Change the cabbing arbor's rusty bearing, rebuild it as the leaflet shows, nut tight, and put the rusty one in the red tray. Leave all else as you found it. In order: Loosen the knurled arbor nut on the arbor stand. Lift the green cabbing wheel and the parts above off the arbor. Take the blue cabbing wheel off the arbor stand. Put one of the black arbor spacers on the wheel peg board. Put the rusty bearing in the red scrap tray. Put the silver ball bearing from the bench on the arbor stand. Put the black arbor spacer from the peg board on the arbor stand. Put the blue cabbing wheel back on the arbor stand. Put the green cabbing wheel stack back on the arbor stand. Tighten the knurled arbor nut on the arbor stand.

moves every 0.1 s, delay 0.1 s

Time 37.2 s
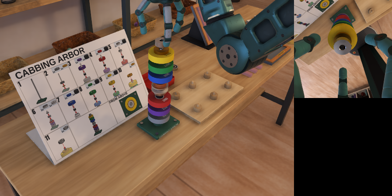C538 R510585431500600500593500463091t500446653i546527653m453527652e552576387

R500535500
R500544500
R500541500
R500532500
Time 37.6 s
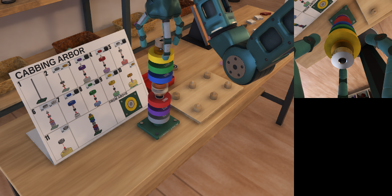C538 R510598431500600500593500463092t500446653i546527653m453527652e556581381

R500522500
R500516500
R500508500
hold
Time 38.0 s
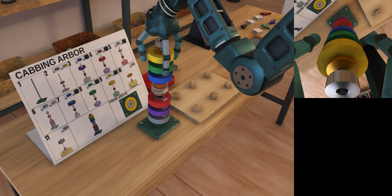C538 R510608431500600500593500463092t500446653i546527653m453527652e559583377

hold
hold
Rt500505500i495497500m505497500
Rt500511500i491495500m510494500
Rt500512500i490494500m510494500
